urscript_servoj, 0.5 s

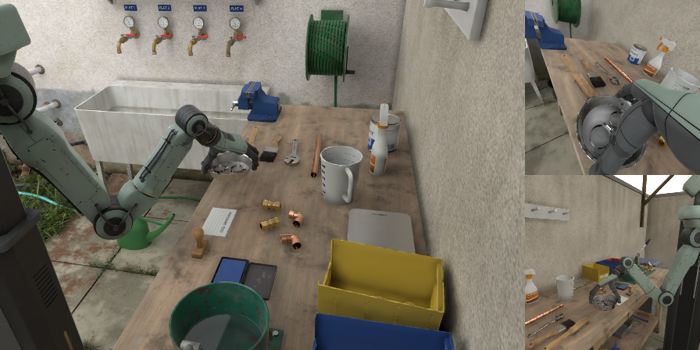R joints 51 15 123 12 -99 14, 476 -357 77, 24 17 -96, 60 -80 0, 115, tips 20 -25 141, 28 137 143, 5 131 147, -16 128 144. Torso joints 612. Camera -649 -730 749, 83 20 -52, 21 -98 -3
servoj([0.8865, 0.2606, 2.1459, 0.2128, -1.7244, 0.2492])
rq_move(0)
set_thumb([0.020, -0.025, 0.141])
set_index([0.028, 0.137, 0.143])
set_middle([0.005, 0.131, 0.147])
set_ring([-0.016, 0.128, 0.144])
set_torso([0.612])

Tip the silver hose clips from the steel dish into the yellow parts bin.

servoj([1.0760, 0.3510, 2.2281, 0.2584, -1.9041, 0.2259])
set_thumb([0.016, -0.014, 0.144])
set_index([0.027, 0.117, 0.149])
set_middle([0.007, 0.118, 0.149])
set_ring([-0.016, 0.125, 0.145])
